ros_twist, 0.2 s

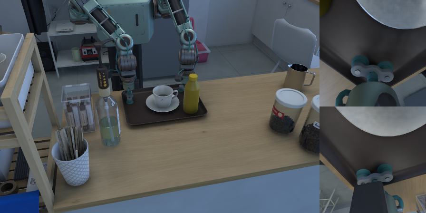R 585 -49 864, 1 0 -100, 99 -13 1, 0. L 583 218 865, 0 0 -100, -84 -55 0, 0. Camera 1639 -138 1617, -78 17 -61, 21 98 0

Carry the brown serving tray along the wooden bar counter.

right_twist: {linear: {x: -0.001, y: 0.001, z: 0.015}, angular: {x: 0.00, y: 0.00, z: 0.00}}
right_gripper: {position: 0.000}
left_twist: {linear: {x: -0.001, y: 0.000, z: 0.019}, angular: {x: 0.00, y: 0.00, z: 0.00}}
left_gripper: {position: 0.000}
